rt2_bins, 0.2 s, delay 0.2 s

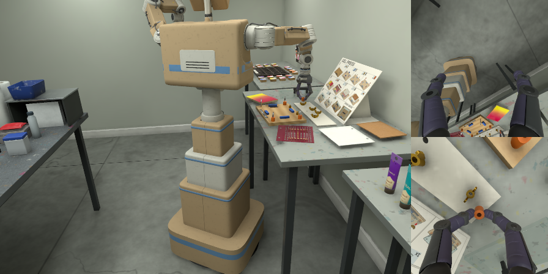R 479 -384 866, 0 0 -100, 31 95 0, 14, tips 0 -16 145, 0 14 146. L 392 428 1130, 0 0 -100, 99 -12 0, 126, tips 0 75 146, 0 -74 147. Base. Camera -1356 -729 1412, 80 46 -40, 47 -88 -6

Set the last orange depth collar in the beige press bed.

0 109 151 140 129 127 139 255 128 128 128 128 128 128 128 128 128 128 128 128 0 128 128 128 128 128 128 128 128 128
